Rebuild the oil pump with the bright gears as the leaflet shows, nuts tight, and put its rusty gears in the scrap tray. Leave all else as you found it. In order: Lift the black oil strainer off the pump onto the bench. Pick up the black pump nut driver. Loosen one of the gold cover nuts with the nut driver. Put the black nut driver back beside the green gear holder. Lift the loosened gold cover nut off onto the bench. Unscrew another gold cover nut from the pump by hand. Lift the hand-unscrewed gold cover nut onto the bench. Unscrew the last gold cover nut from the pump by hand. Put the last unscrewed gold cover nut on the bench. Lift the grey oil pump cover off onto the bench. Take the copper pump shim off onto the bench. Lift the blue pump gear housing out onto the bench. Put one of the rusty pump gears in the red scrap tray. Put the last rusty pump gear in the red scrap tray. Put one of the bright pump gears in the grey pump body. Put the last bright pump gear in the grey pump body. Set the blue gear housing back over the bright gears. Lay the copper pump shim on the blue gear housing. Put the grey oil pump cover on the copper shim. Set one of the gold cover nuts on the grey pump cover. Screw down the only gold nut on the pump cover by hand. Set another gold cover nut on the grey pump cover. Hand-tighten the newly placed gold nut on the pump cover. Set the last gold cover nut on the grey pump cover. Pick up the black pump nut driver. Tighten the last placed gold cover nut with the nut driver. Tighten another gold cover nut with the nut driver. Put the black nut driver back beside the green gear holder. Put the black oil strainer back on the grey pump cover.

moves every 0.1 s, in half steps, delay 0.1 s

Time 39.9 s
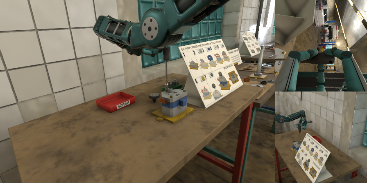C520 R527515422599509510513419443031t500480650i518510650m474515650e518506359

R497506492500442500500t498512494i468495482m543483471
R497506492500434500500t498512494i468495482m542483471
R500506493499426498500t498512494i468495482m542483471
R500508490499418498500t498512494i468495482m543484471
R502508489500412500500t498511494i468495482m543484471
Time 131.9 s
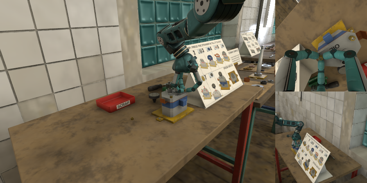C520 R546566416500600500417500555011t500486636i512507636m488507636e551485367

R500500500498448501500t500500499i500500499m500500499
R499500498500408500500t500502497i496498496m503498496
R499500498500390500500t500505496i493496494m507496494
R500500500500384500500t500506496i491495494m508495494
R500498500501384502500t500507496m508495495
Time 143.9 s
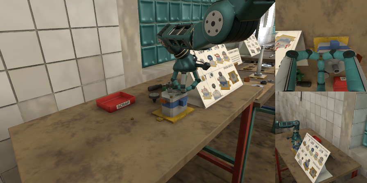C520 R546566416499600500400499504012t500485635i512507635m487507636e552496357

R503498501499602498500t500503501i498499501m503498500
R503496501499564498500t500504501i497498501m503498501
R502498499498512501500t500504501
R500500500499450503500t500499500i499500499m500500499
R499500498501406502500t500501498i496498496m503498497
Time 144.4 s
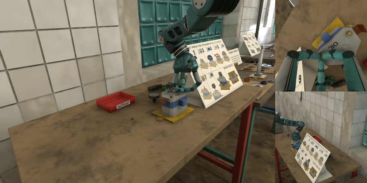C520 R546565416500600500415500553008t500488636i511506637m489506637e551488364

R499500498502388499500t500504496i492496493m507496494
R502500499502384499500t500506495i492495493m508495493
R502500499500384500500t500507496i492495495m509495494
R502498499502396499500t500504498i495497497m506497497
R502498499502436499500t500501500i499499500m501499500
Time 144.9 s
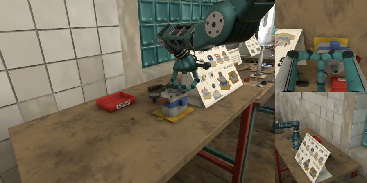C520 R546565416499600499409499460006t500488635i509505635m490506635e555505346

R500500500502488499500t500499500i501500500m499500500
R500500500500550500500t500498500i501501500
R500500500500594500500t500497499i502501499m498501499
R498500501500614500500
R501500502500616500500t500498500
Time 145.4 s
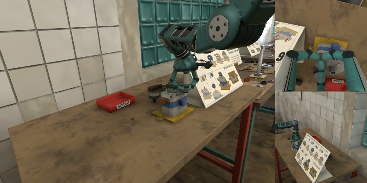C520 R546565416500600500401500483010t500486635i511506635m488507635e552499353

R501500502500614500500
R503498501499602498500t500503502i498499502m502499502
R502496499499564498500t500504502
R502498499500512500500t500504501m503498501
R500500500500450500500t500500499i499499499m501499499
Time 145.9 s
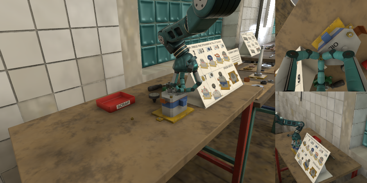C520 R546565416500600500419500558009t500487637i510506637m488507637e551486366

R500500500500406500500t500502497i496498496m504498496
R499500498500386500500t500503496i494497494m505497495
R501500497500384500500t500505496i493496494m506497495
R502500499500384500500i493496495m507496495
R502498499502398499500t500503498i495497497m505497497
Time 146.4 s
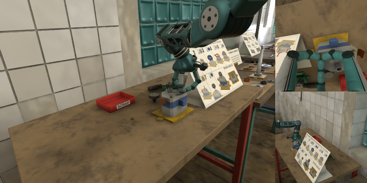C520 R546565416499600499402499478006t500488635i509505635m490506635e554503349

R502498499502436499500t500501500i499499500m501499500
R500498500502488499500t500499500i501500500m499500500
R500500500501550502500t500498500i502501500m499501500
R500500500501594502500t500497500i502501499m498501499
R498500501500612500500i502501500
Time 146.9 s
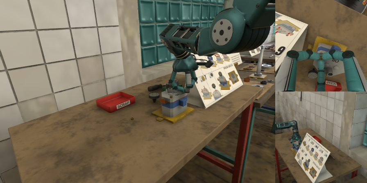C520 R546565416500600500407500464009t500487635i510506635m488507636e553502350

R498500501500616500500
R501498502500616500500
R503498501499602498500t500503501i498499501m502499501
R503496501499562498500t500504501m503498501
R502498499500512500500m503498501
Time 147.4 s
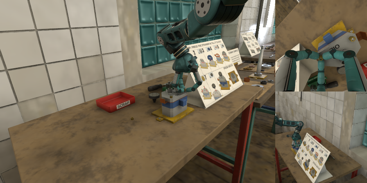C520 R546565416500600500416500555010t500486636i511506636m488507636e551485367

R500500500498450501500t500501499i498499499m501499499
R499500498498406501500t500502497i495497496m504498496
R499500498500386500500t500505495i492495493m506496494
R501500497502384499500t500507495i491495493m508496494
R502500499502384499500t500506496
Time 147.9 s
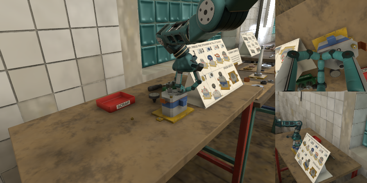C520 R546565416500600499400500498006t500488635i509505635m490506635e552500353

R502498499502398499500t500504498i495497497m505497497
R500498500502438499500t500500499i499499499m501499499
R500498500501488502500t500499500i501500500m499500500
R500500500501548502500t500498500i501501500m499501500
R500500500501594502500t500498500i502501500m498501500
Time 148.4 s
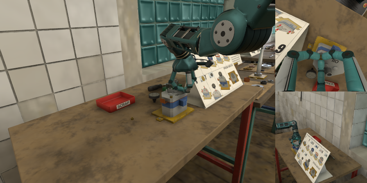C520 R546565416500600500414500448008t500487635i510506636m489506635e555505346

R498500501500614500500t500498500i502501500
R500500500499616498500t500498500
R501498502497616499500
R503498501500602500500t500504501i498499501m502499501
R503496501500564500500t500501500i499499500m501500500
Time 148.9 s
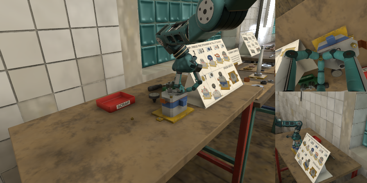C520 R546565416500600500409500542012t500485636i512507636m487507635e551488365

R502498499500512500500t500503498i495497497m504498497
R500498500498450501500t500505496i492495494m508495494
R499502498500406500500t500507496i490494493m509495494
R499500498500386500500t500505498i492496494m507496496
R501500497500384500500i492495494
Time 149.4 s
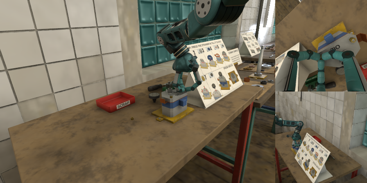C520 R546565416499600500402499519006t500489634i509505635m490506634e552496357

R501500497500384500500t500505497m507496495
R502500499502396499500t500503498i495497496m505497497
R502500499502436499500t500501499i499499499m501499499
R502500499502488499500t500499500i501500500m499500500
R499500498500548500500t500498500i501501500
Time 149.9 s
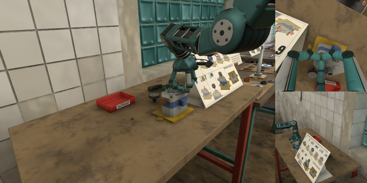C520 R546565416500600499417500444006t500489635i510506636m490506635e555506345

R499502498500592500500t500498500i502501500m499501500
R498500501500612500500t500498500i502501500m499501500
R501500502500616500500
R501498502500614500500t500499500m499501499
R503498501499602498500t500503501i498499501m502499501
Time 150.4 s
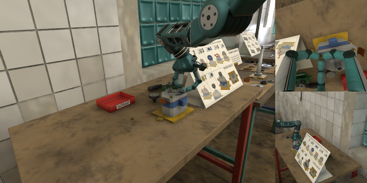C520 R546566416499600500403499524012t500486635i512507635m487507635e551492361

R502496499499562498500
R502498499500526500500
Rt500500499i498499498m501500499
R500500500t500502498i495497496m504498497
Rt500504496i492495493m507496494
